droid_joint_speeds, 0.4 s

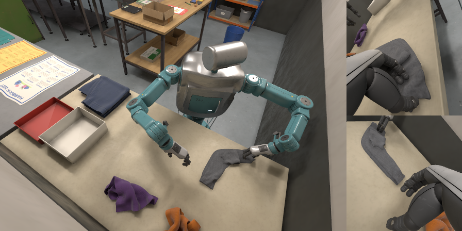R joints 91 36 -51 84 92 -85 -28, 601 -158 931, 0 0 -100, 32 95 0, 60, tips 15 9 125, 21 84 126, 4 84 125. L joints 98 71 -88 106 117 -62 -57, 485 274 815, 0 -1 -100, -13 99 -1, 38, tips 15 -21 124, 21 -74 125, 4 -74 125. Torso joints 156. Base. Camera 928 -207 1684, -62 0 -79, -9 99 7

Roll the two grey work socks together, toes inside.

[0.00, 0.00, 0.00, 0.01, 0.00, 0.00, 0.00, 0.37, 0.000, 0.000, 0.000, 0.000, 0.000, 0.000, 0.000, 0.000, 0.000, 0.00, -0.02, 0.00, 0.02, -0.02, 0.01, 0.05, 1.00, 0.009, -0.083, -0.034, -0.003, 0.059, -0.019, 0.000, 0.039, -0.009, 0.000, 0.000, 0.000, 0.000]
